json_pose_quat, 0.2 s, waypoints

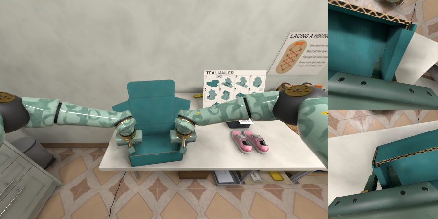R 506 -81 882, 14 1 -99, -9 100 0, 30. L 503 157 869, 11 1 -99, -13 99 0, 9. Base. Head 0 38. Camera 149 0 1395, 79 0 -61, 0 -100 0
{"right": {"position": [0.506, -0.081, 0.882], "rotation": [0.073, -0.046, 0.996, 0.004], "gripper": 0.030}, "left": {"position": [0.503, 0.157, 0.869], "rotation": [0.054, -0.066, 0.996, 0.002], "gripper": 0.009}, "base": [0.000, 0.000, 0.000], "head": [-0.002, 0.662]}

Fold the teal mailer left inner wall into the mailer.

{"right": {"position": [0.534, -0.068, 0.881], "rotation": [0.077, -0.068, 0.995, 0.006]}, "left": {"position": [0.518, 0.167, 0.869], "rotation": [0.059, -0.081, 0.995, 0.003], "gripper": 0.000}, "head": [0.000, 0.664]}
